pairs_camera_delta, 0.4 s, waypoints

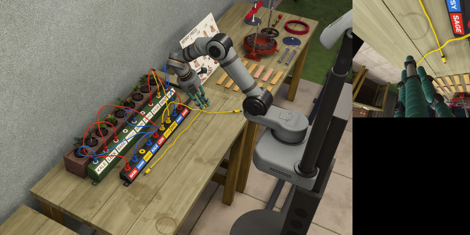R 134 -64 2051, 45 63 63, -86 11 50, 25. Base. Camera 1417, 3 -75 -66

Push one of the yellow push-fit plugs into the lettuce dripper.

position x=+55 y=-5 z=+54 rotation rx=-6.8 ry=+4.2 rz=-20.5 | base forward=+0 left=+0 turn_left=+0.0
